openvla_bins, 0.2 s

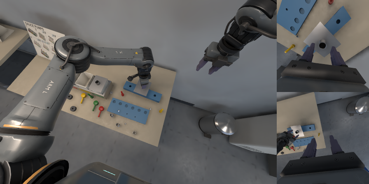R 304 -105 480, 0 36 93, 94 32 -12, 46. L 32 -62 762, 1 36 93, -19 -91 36, 54. Base. Head 19 69. Camera 867, 0 -36 -93

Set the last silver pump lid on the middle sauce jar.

128 128 128 128 128 128 123 129 131 135 128 128 128 131 128 128 128 128 128
